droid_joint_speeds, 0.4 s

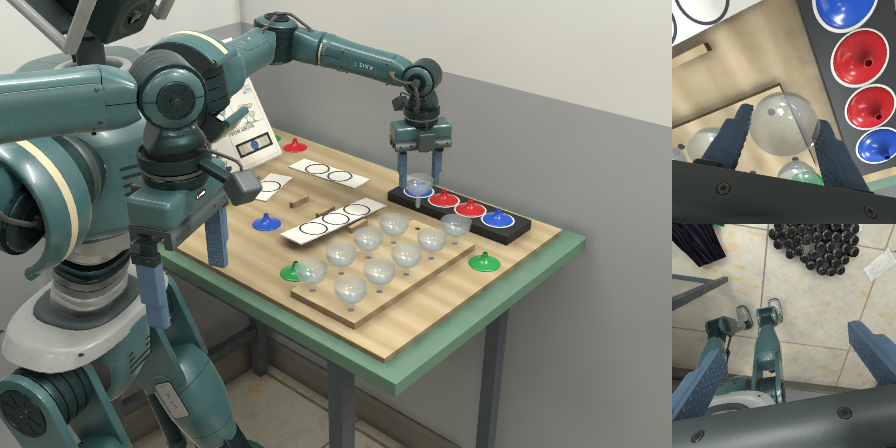R joints -10 126 36 122 -49 88 -134, 319 -268 357, 0 0 -100, 0 -100 0, 110. L joints 98 95 -107 98 -92 81 -55, 340 543 117, 0 0 -100, 84 54 0, 55. Torso joints 444. Base. Camera 719 -872 807, -32 82 -48, 93 36 -1

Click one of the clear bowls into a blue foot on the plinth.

[0.00, 0.00, 0.00, 0.00, 0.00, 0.00, 0.00, 0.00, 0.32, 0.11, -0.01, -0.60, -0.01, 0.28, -0.70, 0.60, 0.000, 0.000, 0.000, 0.000]
